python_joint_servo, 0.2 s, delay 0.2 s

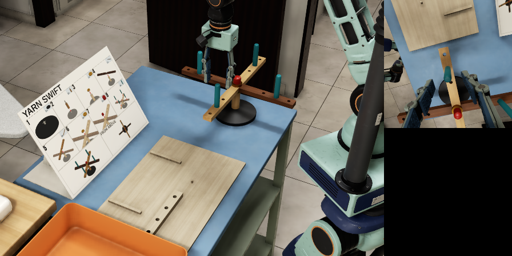R joints -27 26 -3 100 2 54 77, 477 203 230, 0 0 -100, 81 58 0, 60. Torso joints 404. Base. Camera -788 954 1191, 70 -36 -62, -46 -89 1
arm.servo_j([-0.473, 0.450, -0.060, 1.748, 0.033, 0.945, 1.351])
arm.gripper.move(0.060)
torso.move(0.404)
base.move(0.000, 0.000, 0.000)

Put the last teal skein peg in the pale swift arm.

arm.servo_j([-0.482, 0.276, -0.066, 1.796, 0.021, 1.075, 1.359])
